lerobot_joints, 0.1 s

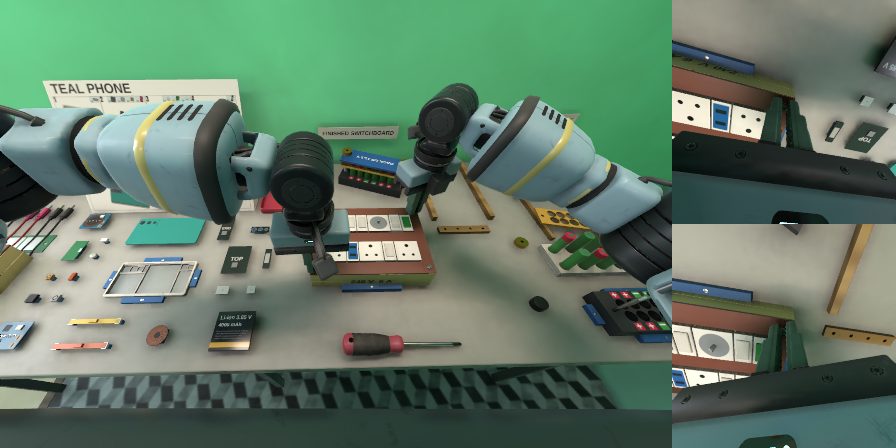R joints 106 31 -71 86 78 -101 29, 572 -173 66, 0 0 -100, 40 -92 0, 7. L joints 127 21 -99 110 94 -82 -87, 425 38 66, 0 0 -100, -7 100 0, 7. Torso joints 371. Base. Head 0 50. Camera 203 0 448, 64 0 -77, 0 -100 0
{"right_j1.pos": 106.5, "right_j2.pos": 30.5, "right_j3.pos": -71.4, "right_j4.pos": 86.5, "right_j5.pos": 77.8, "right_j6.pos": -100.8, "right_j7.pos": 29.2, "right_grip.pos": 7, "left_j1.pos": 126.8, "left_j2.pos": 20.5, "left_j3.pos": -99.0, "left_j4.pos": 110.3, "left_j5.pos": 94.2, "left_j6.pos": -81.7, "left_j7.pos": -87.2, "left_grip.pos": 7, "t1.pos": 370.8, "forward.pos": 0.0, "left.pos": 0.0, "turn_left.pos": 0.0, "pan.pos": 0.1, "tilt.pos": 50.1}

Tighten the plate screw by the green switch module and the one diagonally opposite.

{"right_j1.pos": 105.8, "right_j2.pos": 30.2, "right_j3.pos": -70.6, "right_j4.pos": 86.3, "right_j5.pos": 76.8, "right_j6.pos": -101.1, "right_j7.pos": 57.1, "right_grip.pos": 0, "left_j1.pos": 126.5, "left_j2.pos": 20.5, "left_j3.pos": -98.7, "left_j4.pos": 110.2, "left_j5.pos": 93.9, "left_j6.pos": -82.0, "left_j7.pos": -115.3, "left_grip.pos": 0, "t1.pos": 370.7, "forward.pos": 0.0, "left.pos": -0.1, "turn_left.pos": 0.0, "pan.pos": 0.1, "tilt.pos": 50.0}
